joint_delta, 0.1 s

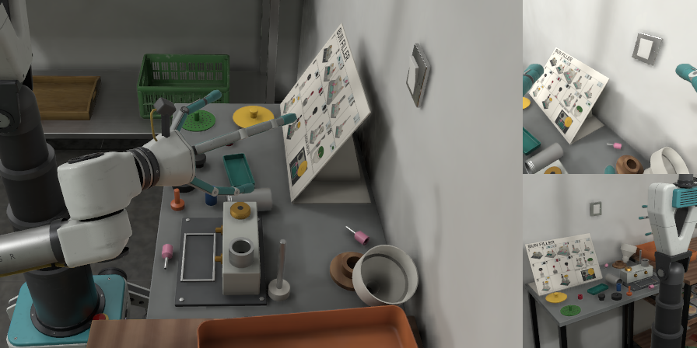R joints -31 43 29 123 -71 41 -131, 464 -266 322, 76 62 -20, 55 -78 -31, 175, tips 0 -96 200, 83 48 200, -83 48 200. Torso joints 481. Camera 397 -1047 897, 9 76 -64, 100 -9 3

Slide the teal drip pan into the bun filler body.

R511564359496526416545500i500500500
